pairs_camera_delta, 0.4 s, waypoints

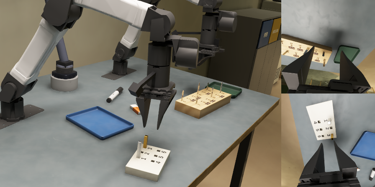R 27 76 847, -4 94 33, -96 -13 26, 32. L 210 -112 1321, -4 95 32, 54 -25 80, 75. Camera 459, 10 -93 -35

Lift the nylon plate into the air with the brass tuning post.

R: position x=-15 y=+32 z=+18 rotation rx=+2.0 ry=-1.5 rz=+4.2
